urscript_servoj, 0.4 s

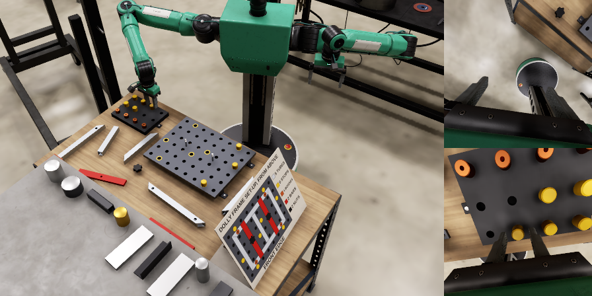R joints 61 99 -76 131 -96 75 -122, 347 -466 51, 1 1 -100, -41 -91 -1, 42. L joints 126 72 -92 126 -61 109 -121, 382 333 332, 0 0 -100, 0 -100 0, 110. Torso joints 616. Base. Camera 1780 251 1411, -66 -17 -74, -22 97 -3
servoj([1.0672, 1.7300, -1.3280, 2.2898, -1.6818, 1.3165, -2.1377]) # right
rq_move(158) # right
servoj([2.2020, 1.2508, -1.5982, 2.2010, -1.0580, 1.8967, -2.1071]) # left
rq_move(0) # left
set_torso([0.616])
set_base([0.000, 0.000, 0.0000])

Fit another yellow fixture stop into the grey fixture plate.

servoj([1.0490, 1.7195, -1.3441, 2.2847, -1.7087, 1.2926, -2.1279]) # right
servoj([2.2025, 1.2516, -1.5978, 2.2020, -1.0575, 1.8970, -2.1066]) # left
set_base([0.000, 0.000, 0.0001])
